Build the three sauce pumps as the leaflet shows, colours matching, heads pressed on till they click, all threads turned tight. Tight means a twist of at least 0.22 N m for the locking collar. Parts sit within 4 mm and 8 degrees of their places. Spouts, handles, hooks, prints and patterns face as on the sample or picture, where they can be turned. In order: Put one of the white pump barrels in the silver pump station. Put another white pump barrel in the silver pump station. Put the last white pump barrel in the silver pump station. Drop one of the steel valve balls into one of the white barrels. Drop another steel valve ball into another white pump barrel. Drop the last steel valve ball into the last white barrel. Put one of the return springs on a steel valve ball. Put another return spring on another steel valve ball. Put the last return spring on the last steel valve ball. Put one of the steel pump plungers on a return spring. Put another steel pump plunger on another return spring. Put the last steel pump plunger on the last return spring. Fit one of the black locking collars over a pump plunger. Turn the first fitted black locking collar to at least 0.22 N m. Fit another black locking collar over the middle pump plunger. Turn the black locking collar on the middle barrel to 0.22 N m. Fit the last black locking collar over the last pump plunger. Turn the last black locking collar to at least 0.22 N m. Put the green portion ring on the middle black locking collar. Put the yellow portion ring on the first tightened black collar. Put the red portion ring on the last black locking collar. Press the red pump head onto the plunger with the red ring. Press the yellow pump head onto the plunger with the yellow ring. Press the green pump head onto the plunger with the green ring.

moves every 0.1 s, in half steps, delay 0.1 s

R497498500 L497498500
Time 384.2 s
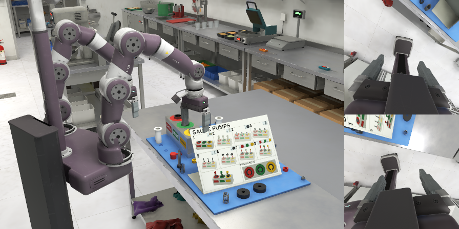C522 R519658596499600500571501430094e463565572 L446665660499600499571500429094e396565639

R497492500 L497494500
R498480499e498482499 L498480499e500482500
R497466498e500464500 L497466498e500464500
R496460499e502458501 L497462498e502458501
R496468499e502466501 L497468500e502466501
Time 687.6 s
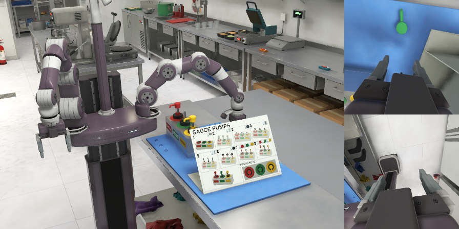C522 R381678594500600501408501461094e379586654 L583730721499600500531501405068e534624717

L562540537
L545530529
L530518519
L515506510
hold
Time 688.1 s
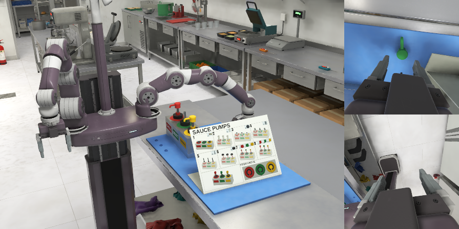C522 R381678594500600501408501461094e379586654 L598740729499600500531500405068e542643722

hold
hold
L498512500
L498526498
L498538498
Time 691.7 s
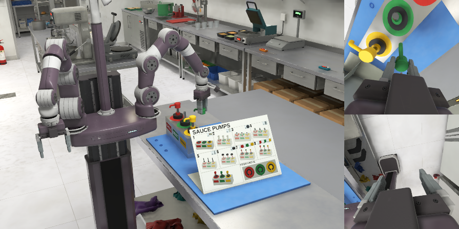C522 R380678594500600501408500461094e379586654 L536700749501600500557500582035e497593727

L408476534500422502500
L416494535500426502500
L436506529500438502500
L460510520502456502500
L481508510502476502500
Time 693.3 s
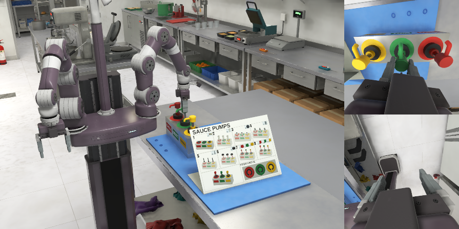C522 R380678594500600501408501461094e379586654 L514703758500600500489500599035e484590729

L498504500
hold
hold
hold
L500508498
L498514498
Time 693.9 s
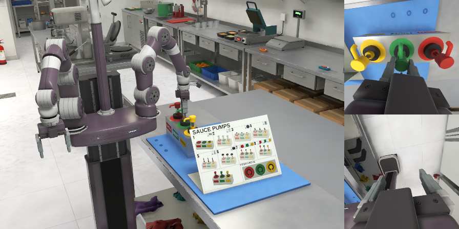C522 R380678594500600501408501461094e379586654 L514703758500600500489500599035e485590730

L498518498
L498518498
L498520498
L498522498
L498524498
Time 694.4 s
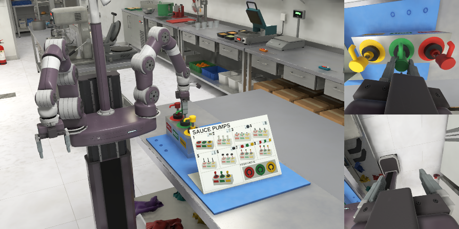C522 R380678594500600501408501461094e379586654 L514704758501600501489499599035e486591730

L498524498
L498520498
L498522496
L498524496
L498526498
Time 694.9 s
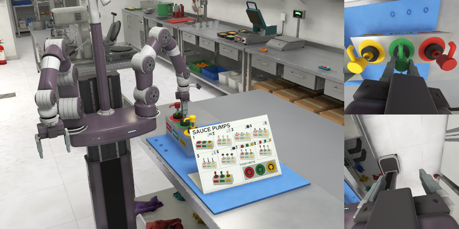C522 R380678594500600501408501461094e379586654 L514705758501600501489499599035e486591731

hold
hold
L498514498
L498502498498500504518
L498498498
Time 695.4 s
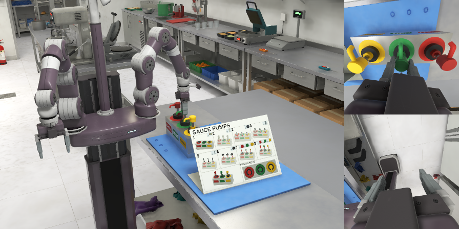C522 R380679594500600501408501461094e379586654 L514705758501600501489499599035e486591731

L500490498
L498476498
L496464498500500500509
L492448495
Re500502500 L487438489500500500532e465466466
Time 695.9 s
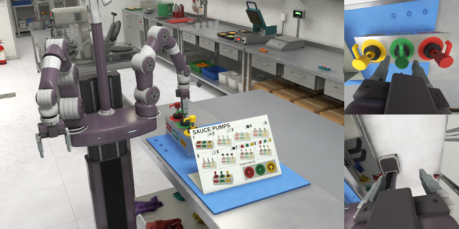C522 R380678594500600501408501461094e379586654 L514701758499600500489500599062e484589728

L467446468
L449462448
L442474441
L446482446
L458488459
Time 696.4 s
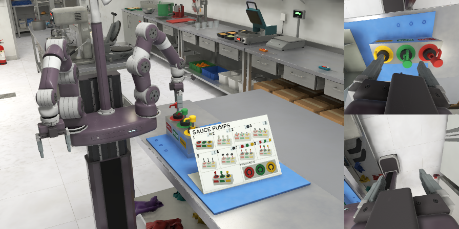C522 R380678594500600501408501461094e379586654 L505689749500600500489500599094e469582714

L473494475
L487498491
hold
L500500500
hold
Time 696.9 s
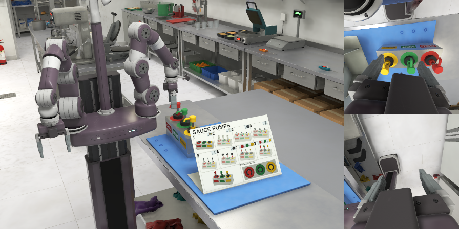C522 R380678594500600501408501461094e379586654 L498687743500600500489500599094e463581708

hold
hold
hold
L502500500
hold
L500500500
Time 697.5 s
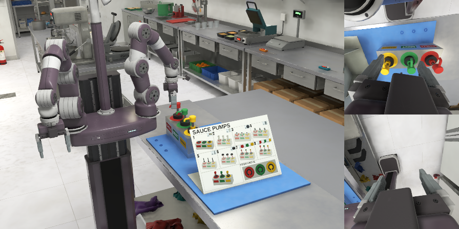C522 R380678594500600501408501461094e379586654 L498687742499600500489500599094e463581709

hold
hold
hold
hold
hold
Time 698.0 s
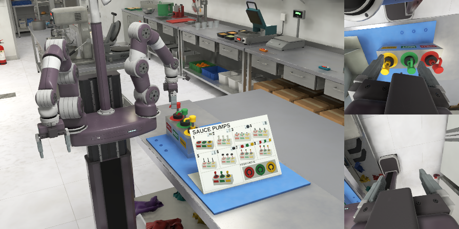C522 R380678594500600501408501461094e379586654 L498687742499600500489500599094e463581709

hold
hold
hold
hold
hold
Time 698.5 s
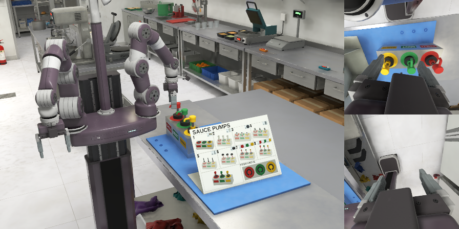C522 R380678594500600501408501461094e379586654 L498687742499600500489500599094e463581709

done
